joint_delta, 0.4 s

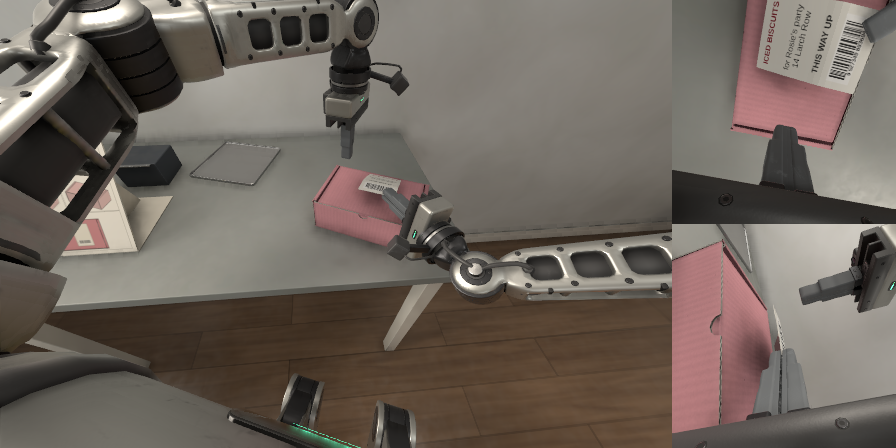R joints 90 34 -125 122 -36 -56 36, 473 4 128, 77 63 -7, 9 -1 100, 0. L joints 104 19 -100 65 104 -91 -51, 547 109 168, 0 0 -100, -99 11 0, 0. Torso joints 326. Base. Head 15 48. Camera 116 20 418, 65 17 -74, 25 -97 0

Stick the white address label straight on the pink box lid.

R482499500487480500507499 L480440504446491507507500 B500500500
